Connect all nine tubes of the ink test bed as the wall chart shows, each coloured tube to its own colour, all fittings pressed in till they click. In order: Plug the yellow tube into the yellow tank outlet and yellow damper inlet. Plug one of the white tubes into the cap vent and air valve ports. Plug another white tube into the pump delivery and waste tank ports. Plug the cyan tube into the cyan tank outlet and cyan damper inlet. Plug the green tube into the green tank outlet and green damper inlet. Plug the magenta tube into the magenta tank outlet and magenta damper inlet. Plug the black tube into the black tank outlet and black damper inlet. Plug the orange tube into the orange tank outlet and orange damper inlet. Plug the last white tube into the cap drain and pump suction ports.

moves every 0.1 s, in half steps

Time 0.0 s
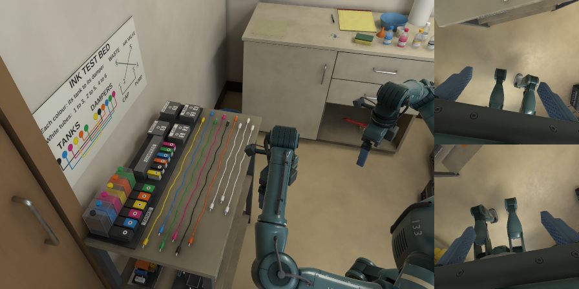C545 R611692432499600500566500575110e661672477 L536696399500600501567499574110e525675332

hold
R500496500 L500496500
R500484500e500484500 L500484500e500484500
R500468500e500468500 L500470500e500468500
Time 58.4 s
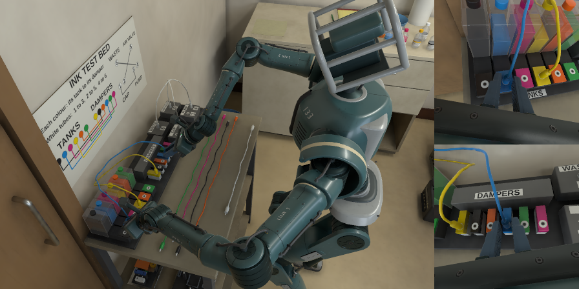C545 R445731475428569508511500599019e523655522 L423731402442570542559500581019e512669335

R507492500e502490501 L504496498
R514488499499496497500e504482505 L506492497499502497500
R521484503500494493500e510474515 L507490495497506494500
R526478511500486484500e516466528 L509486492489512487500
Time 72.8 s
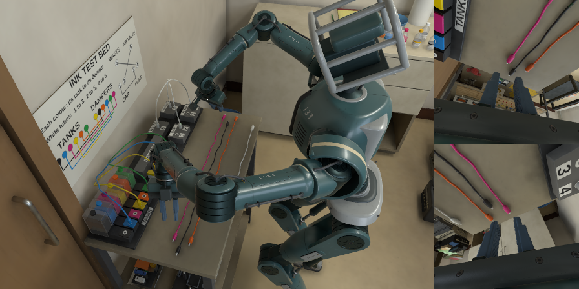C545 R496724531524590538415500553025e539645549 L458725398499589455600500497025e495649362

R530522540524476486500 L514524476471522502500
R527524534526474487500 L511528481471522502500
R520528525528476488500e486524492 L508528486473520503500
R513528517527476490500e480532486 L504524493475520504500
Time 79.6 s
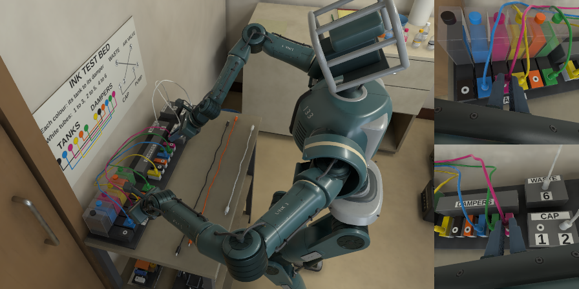C545 R449725489428569508511500599010e529650536 L426725411442569543559500580010e509664337

hold
R501508498 L498508499498500499500
R501516498502500501500 L498516499498500496500
R500516500 L500516500
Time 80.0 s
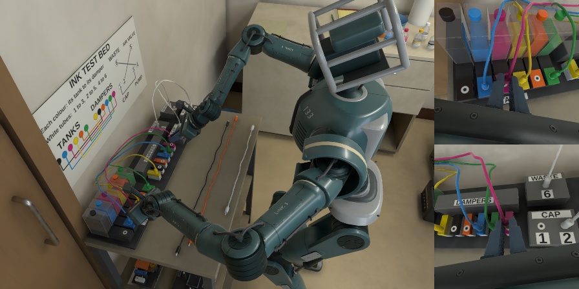C545 R449727489428569508511500599010e529651536 L426727411443570542559500580010e509665338

R498510499 L500512500
R500510500 L500510500
R500512500 L500512500
R500514500 L500514500
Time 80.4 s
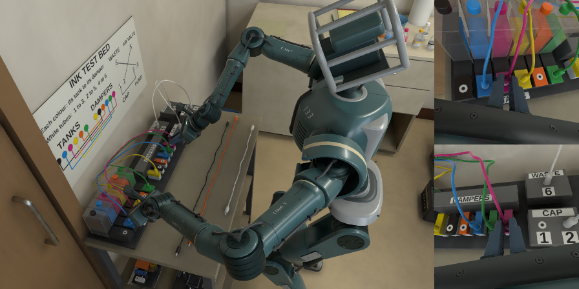C545 R449729489428569508511500599010e528653535 L426729411443570542559500580010e508665338

R500518500 L500518500
R500522500 L500522500
R500526500 L500526500
L500524500
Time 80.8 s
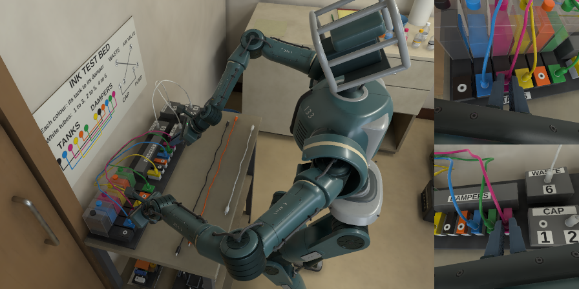C545 R449731489427568508511500599010e528655535 L426731411442569543559500580010e508667339

L500518500
hold
hold
R501508498e501494498 L500510500
R501502498498500496514e500488496 L500502500498500496514
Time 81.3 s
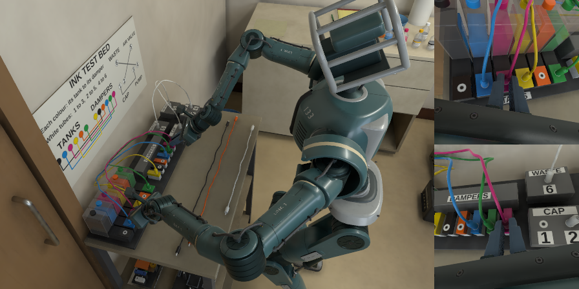C545 R449731489427568508511500599010e528655535 L426731411442570543559500580010e508667339

R503500499499500497509e501492498 L500500500499500497509
hold
R500498500 L500498500
hold
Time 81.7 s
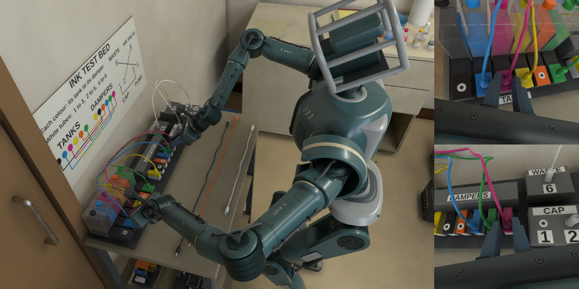C545 R449731489428569508511500599019e528654535 L426731411443570543559499580019e508667338

R503498499 L501498498
R507494500 L504496498498500499500
R513488501499498497500 L507490495497502498500
R520482502500494493500 L509486492496504495500
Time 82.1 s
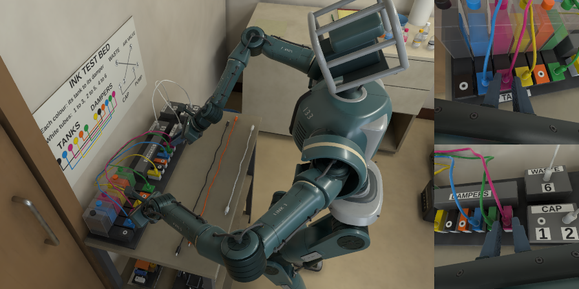C545 R451730489429570507510500600019e529653536 L427729410444572542560500580019e509666338

R526478503500486484500e518474524 L514484487491510488500
R533478507499480474506e526476536 L518482485485518482506
R537478512500476472500 L520480486481522480500
R538480515500474472500 L522480485481522480500e492480509
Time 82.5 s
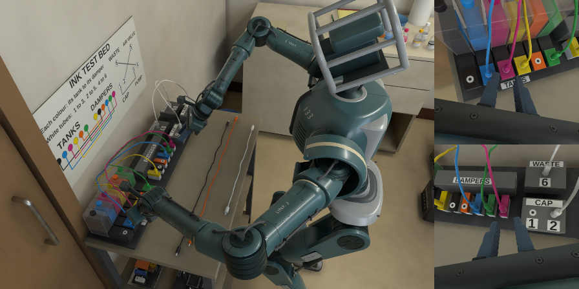C545 R459725491442581497494500600025e534647542 L431726407460583539570501571025e509663338

R538482518503476471500 L523482483480522479500e491478511
R538486522505476471500 L524484482479522481500e491484511
R537490524505474471500 L523486483479522481500e490488513
R537490524505474471500 L524488482478522483500e489484515
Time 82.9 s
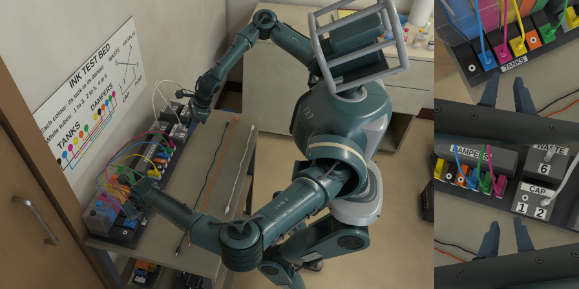C545 R467721495462592490475500597025e539643547 L436722403478593531581500558025e507659340

R538492526509476473500 L524490482477520484500
R537496528511476474500 L525492480477520484500
R537498528511474474500 L526494478476522486500
R536498530511474474500 L527496481475522488500
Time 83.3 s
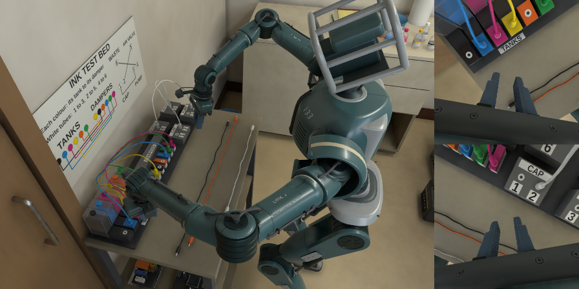C545 R476720502483598492457500590025e541643550 L442720398492598515590500544025e505656343

R538498531513476473500 L527498481475522488500
R535500532515476474500 L528498479475522488500
R533502531516476477500 L526500478474520489500
R535504532517476478500 L528502479473520491500
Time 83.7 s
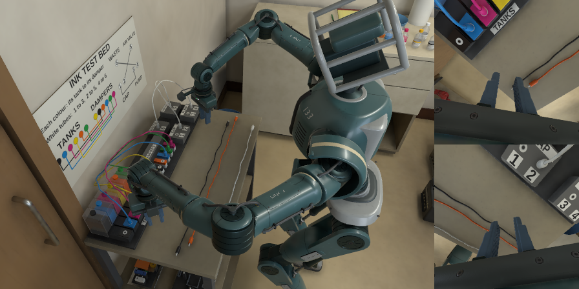C545 R482720508500600500443500582025e540644550 L448720394500600499595500531025e503654346

R537504533517476478500e493494489 L528504479472522493500
R535504532519476479500e492490486 L526506478472522493500
R535504532521474480500e492492486 L528506479473522494500
R535506532521474480500e492494486 L528508479472522496500
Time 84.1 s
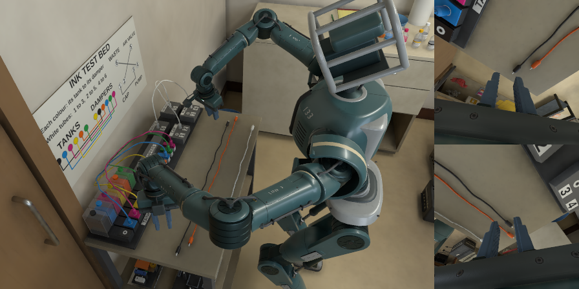C545 R491721515516597518427500568025e539642547 L455721389503597475599500512025e502652348

R536508530523476481500 L528512479471520497500
R536512530524476482500 L528514479471520497500e496488511
R535514532523476483500e494514499 L525518480473522498500
R535516532522476485500e494520503 L523520483472522500500
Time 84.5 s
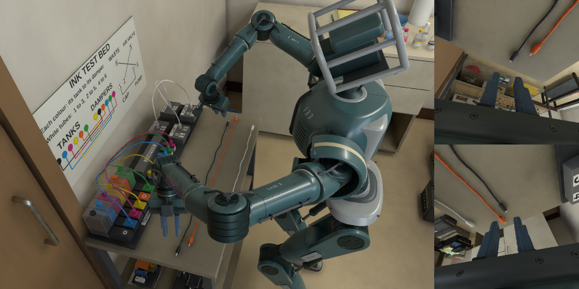C545 R499724522524589538415500553025e538643546 L460725385498589455600500496025e501650351

R532522528524476486500 L521526487472522500500
R528528523526476487500 L516528488473522503500e486518517
R522528515526474487500 L511526493473520503500e483530518
R512526507525476489500 L506524497475520504500
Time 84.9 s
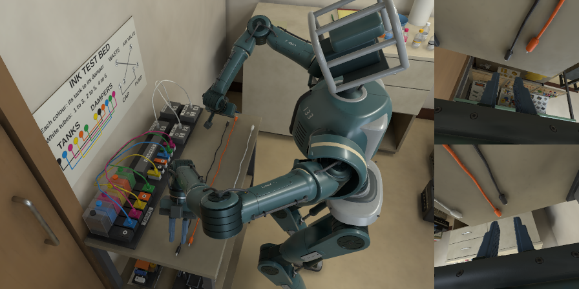C545 R505730526523578559407500536025e534646542 L463731383488578438598500480025e498653355

R505520503521480491500 L503516499479518504500
R503514502516486496500 L503510499484514504500
R502506501508492498500
L500502500497502501500
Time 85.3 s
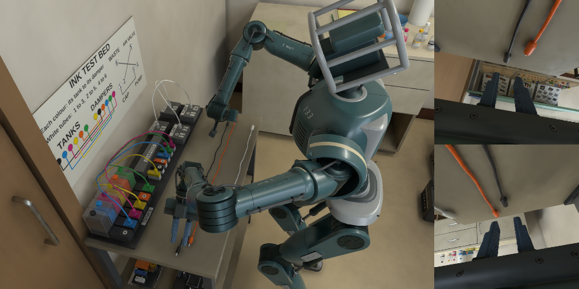C545 R505732527519571568404500527025e530648537 L464733382480571432596500472025e495655359

R500500500500500500500
hold
R498502499500500500492 L500504500500498500492
R497522498 L496522500
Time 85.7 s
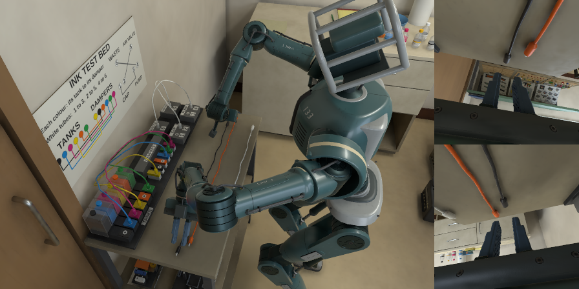C545 R505733527519571568404500527017e530648537 L464734382480571432596500472017e495655359

R496542500e491538499 L490542501
R496544502e495546509 L492544502
R497534501e495538504 L497534501
R500522500 L500522500e498522499
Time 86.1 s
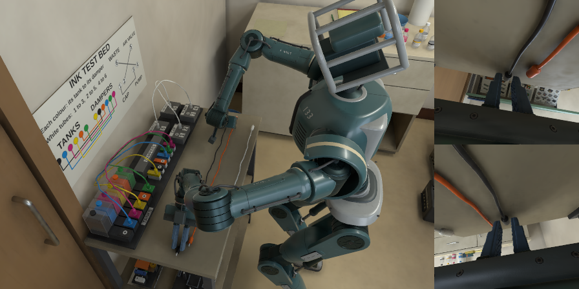C545 R504742527520571568404500528017e529656537 L462742383481570432596500473017e493660362

R501512498 L500514500e500526496
R500504500 L500506500
hold
hold
R499502502500500500483 L500504500501500498483
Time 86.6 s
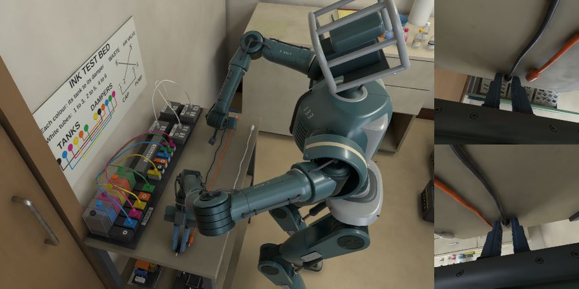C545 R504742527519571568404500527017e528657537 L462743383480570432596500473017e493663361

hold
hold
hold
hold
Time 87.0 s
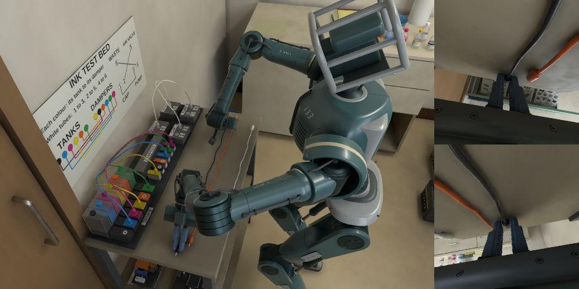C545 R504742527519571568404500527012e528657537 L462743383480570432596500473010e493663361

R500502500
hold
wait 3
R500494500 L503498499
R498482499497504501500 L501490498504498498500
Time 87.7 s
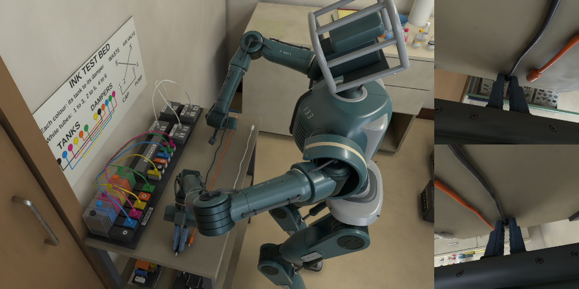C545 R504742527519571568404500527010e528657537 L462743383481571432596500473010e493662361

R494462499489512503500 L497472501511490497500
R490446497483520506500 L495456501518482497500
R486428496479524509500 L492442502523478497500
R478414494478526510500 L487432502525478496500
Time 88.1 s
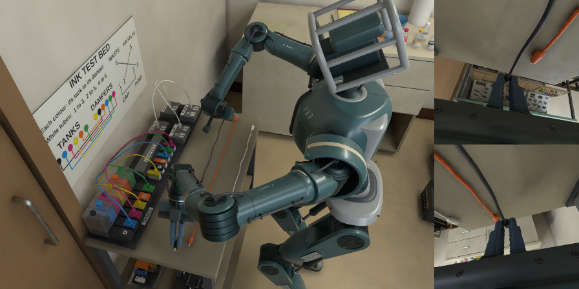C545 R502731526524579556408500540010e533650543 L461734383490579439599500484010e497658355

R469408494477526512500e530456524 L482426503525478496500
R462408494477526512500e526458515 L478424506526476499500
R450412494476526514500e518468508 L473424507526476499500
R443418495478526515500e508476498 L468428507525478501500
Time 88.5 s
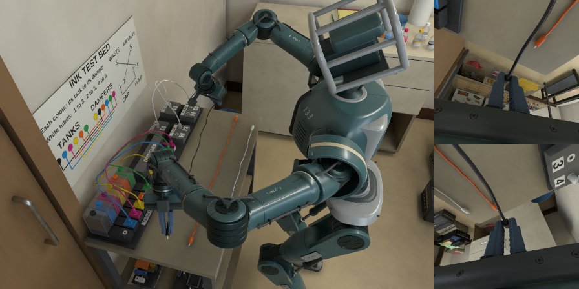C545 R494710525525590536418500557010e539642547 L457717384501590456600500501010e501653350

R432426493479526516500 L463432509526478503500
R424436491481526517500 L457434510526478503500
R417448491483526518500 L452438511526478503500e498480511
R412458493484526521500 L445446515525476505500e494482518
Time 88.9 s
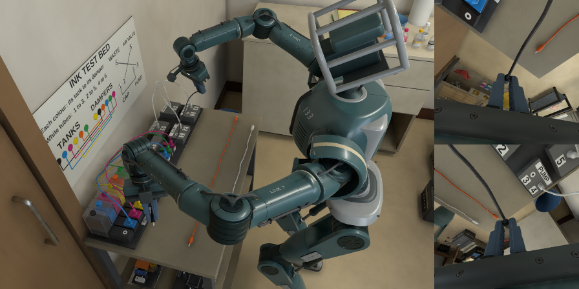C545 R478696523519597517431501572010e536640542 L448702386505597475598499518010e501649350

R408466488484526523500 L438454515526476508500e489488524
R407474481484526523500 L435460516525478510500
R415482472485526522500 L433466517525478510500
R424488463487526523500 L429472519524478511500
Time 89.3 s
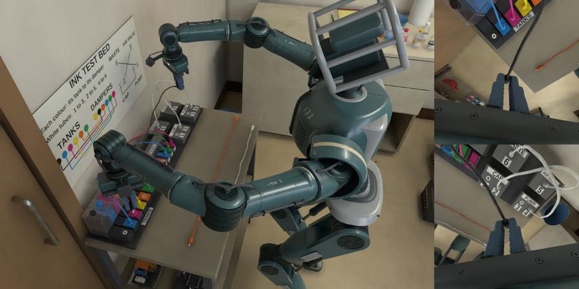C545 R458689519505600502447501585010e529643530 L434693390502600495594499535010e498647357

R436494451489526526500 L427478518523478513500
R442500444489526526500 L427480518523476513500
R445508439489526526500 L432486521524476514500
R442514432489526526500e492502474 L439494522523478516500
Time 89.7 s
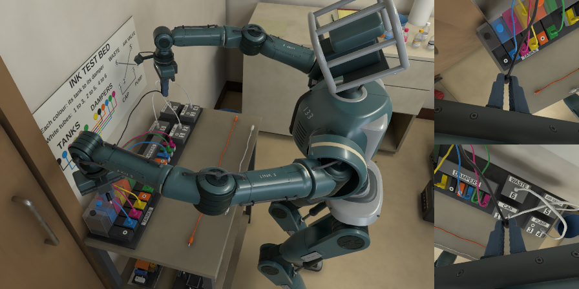C545 R445689508486599495465500594010e526645524 L418688395493599513586499551010e493649367

R442518425492526526500 L445504519521478516500
R443520423494526527500 L450516519521476516500
R445526420496526528500 L448534518521476519500
R448530417496526528500 L450550515519478520500e502530480
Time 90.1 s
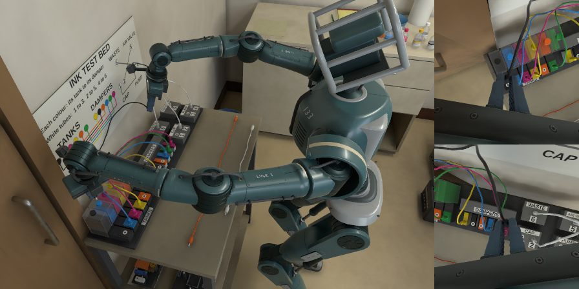C545 R432693491466594495485500599010e523648515 L407692399477594526576500565010e491653369

R455532414497526529500 L470560504519478520500e515530446
R464532415499526530500 L498560492519478520500
R481532417501522526500 L531544483517480519500
R498532423500518523500e500494463 L554530483515482518500
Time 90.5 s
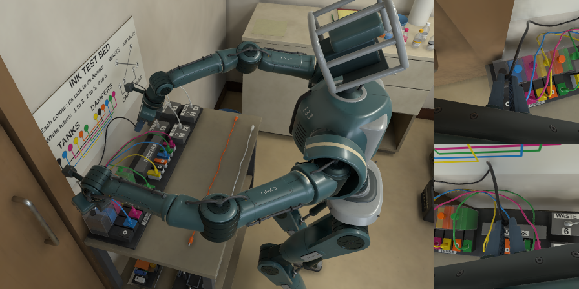C545 R424700473448585502504500600010e521651504 L405704398459585533564501577010e498659353

R520532442500514523500e505478491 L559526486516488516500
R543530465501508522500e508468526 L551532488514496515500
R558532480501502519500e509468540 L544536488513500514500
R560546484502500517500e504488533 L538548490510500515500
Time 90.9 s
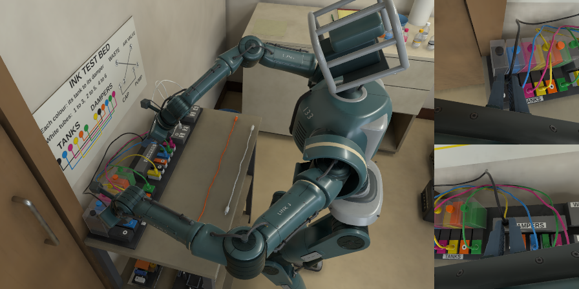C545 R432707463434575507510500599010e523645507 L416710395447575539559500581010e510663336

R554566483502500517500e498514520 L533560491510500515500
R536572486500502512500e492536509 L519560495508500509500
R518562492e491542504 L509550496
R507544495e494530499 L504536500
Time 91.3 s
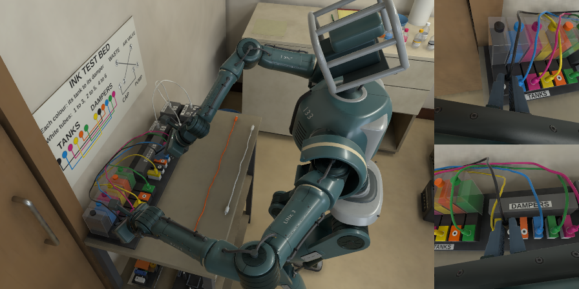C545 R441721460428569508511500599010e521651509 L421722394442569543559500581010e515668332

R504528498 L503522499
R501514498 L501510498
hold
hold
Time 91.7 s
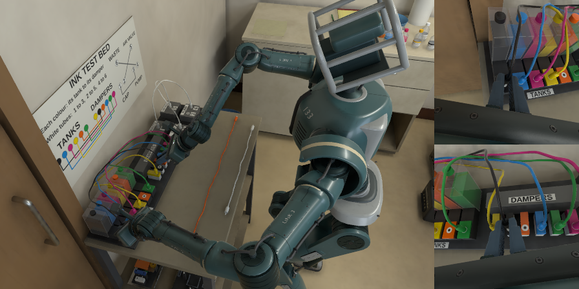C545 R441725460428569508511500599010e521653509 L421725393442569542559500581010e515668332

R499508502 L499508502
R499516502e498522508 L499518502498500499500
R499518502e498524511 L500518500
R499514502e499518506 L500512500
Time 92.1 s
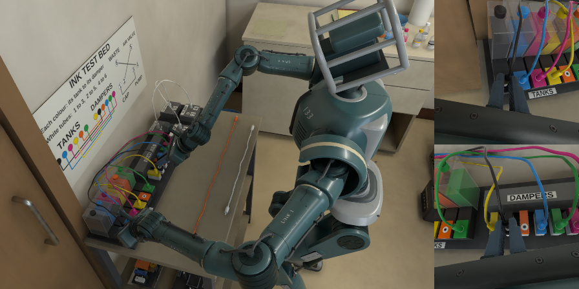C545 R441728460428569508511500599010e520657510 L421728394442570542559500581010e514669333

R501510498e499512502 L500510500
R501512498 L500512500
R500514500 L500514500
R500518500 L500518500
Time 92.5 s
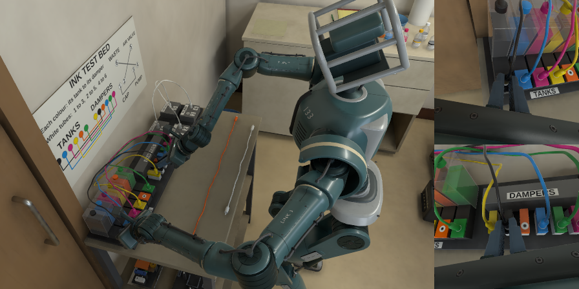C545 R441730460428569508511500599010e520659510 L421730394442569542559500581010e514669333

R500522500 L500522500
R500526500 L500526500
L500526500
hold
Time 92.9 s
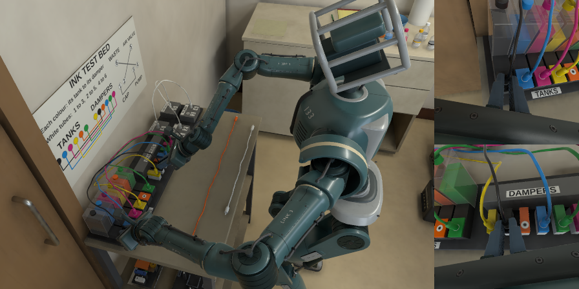C545 R441731460427568508511500599010e520660510 L421731394441568542559501581010e514670333

hold
R500508500 L500508500
R500502500500498496514 L500502500499502495515
R500500500499498497509 L500500500499502497509
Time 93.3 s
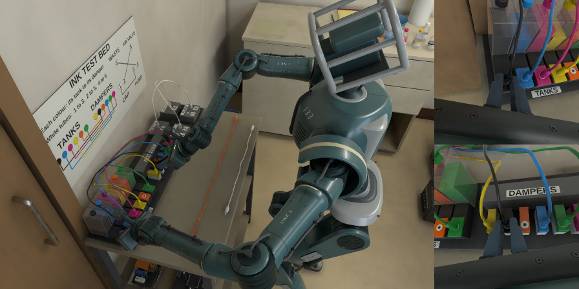C545 R441731460428569508511500599012e520660510 L421732394442570542559500581013e514670333

R500498500499500497500
hold
hold
R504496500 L501498498
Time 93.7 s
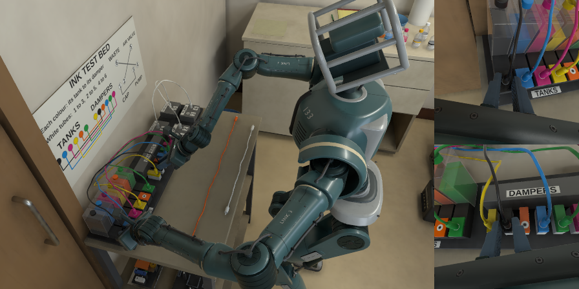C545 R441731460429570508511500599019e520660510 L421731394442570543559500580019e514670333

R511492502 L504494498498500499500
R519484504499498497500 L508490493498502496500
R528478507500494493500 L512486491497504494500
R538474518500486484500 L517482491491512488500
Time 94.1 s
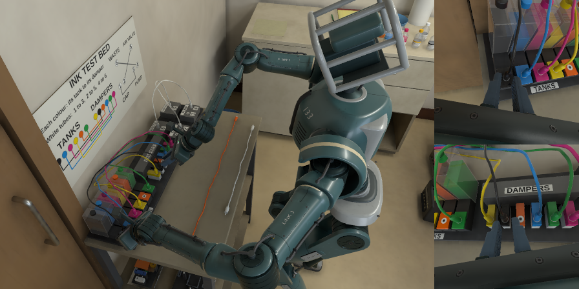C545 R445728461430571506509500600019e521656514 L423729392445572542560500580019e515669332

R547474527500480477506e519454555 L521480491485518482506
R551478536500476472500 L526478492481520480500
R553482540501476470500 L528480491480522479500
R551484543503474471500 L530482492480522479500
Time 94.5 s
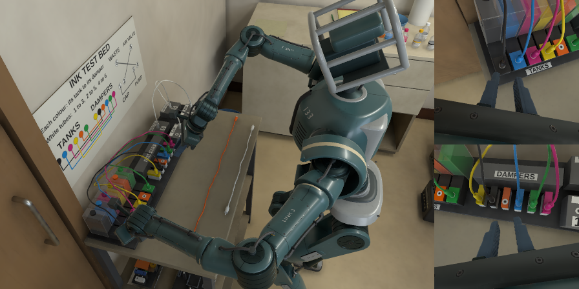C545 R457722469447585494489500599025e526648527 L429724390464585538573500568025e514667333

R550488545504474472500 L532484493480522482500
R550492550505476471500 L534486494479522481500
R547494550506476469500 L534488494478522483500e488480514
R546496552508474470500 L535492495477520484500
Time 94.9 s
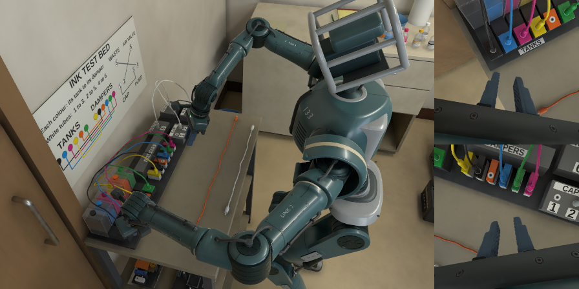C545 R468720480468594490471500596025e532646539 L436721388482594528584500555025e511663335

R546498552509476473500 L536492498477520484500
R545500554511476474500e517498526 L537494500476522486500
R545500554513476473500e513494517 L537498500476522486500
R544500555515476474500e513496517 L537500500475522488500
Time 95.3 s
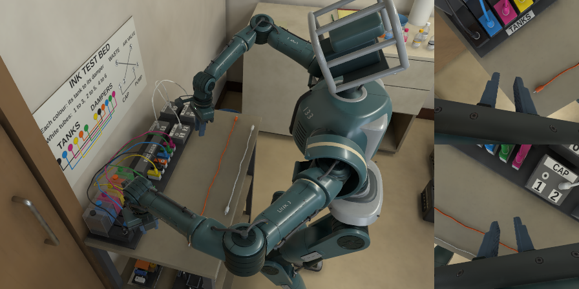C545 R478720492489599494453500588025e536646545 L445720388495599511591500540025e509661338

R544502555514476476500e510500515 L538500501474522489500
R543502553514476476500e509498512 L540500502474522489500
R543502553517476475500 L540502502473520491500
R542504554518476476500 L537504503473520491500
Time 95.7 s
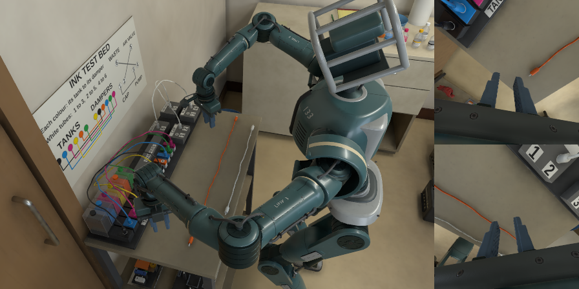C545 R488720503507600506437500578025e538645548 L453721389502600491597501525025e506658341

R544506555519476479500 L537506503472522493500
R545506554521476480500 L539506504473522494500
R543506553520474481500e507490504 L539506504472520496500
R545508554520474481500e506488501 L537510503472522496500
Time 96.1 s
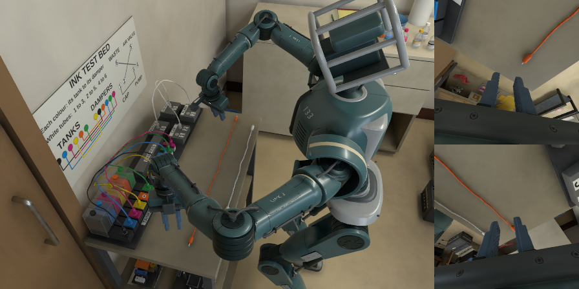C545 R498722515519596523423500564025e540644550 L462722389502595470600500509025e503657345

R544508555522476482500 L537512503471522497500
R545510554523476483500 L537516503472520500500e484494523
R543514553525476484500 L536520502472522500500e482494527
R543520550525476484500 L530526501472522500500
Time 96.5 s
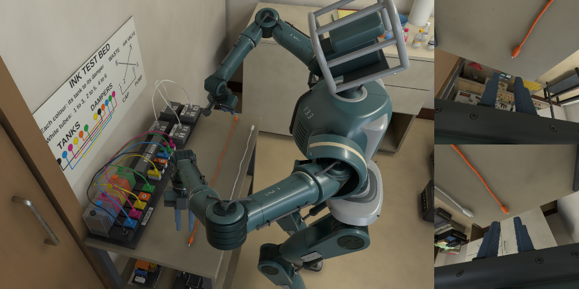C545 R508725527524587543413500549025e542643551 L470726390495586450600500492025e500656350

R539524545526476487500 L524530502474520501500
R531528534525476489500 L515526502473520503500
R523528525525476489500 L511524502475522504500
R513522514521480491500 L504518500479518504500
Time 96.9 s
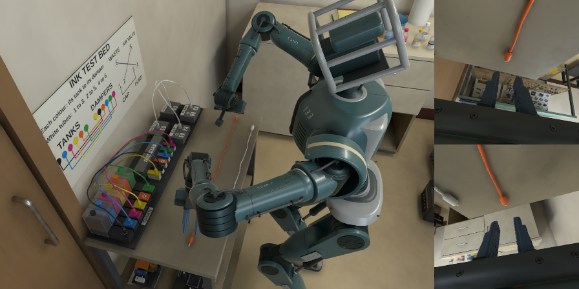C545 R514731534522575563406500533025e539645549 L473732390484575436597500476025e495658358

R505516503516486496500 L503512499484512504500
R503508499508492498500 L501504498492506502500
L500502500497502501500
R500500500 L500500500
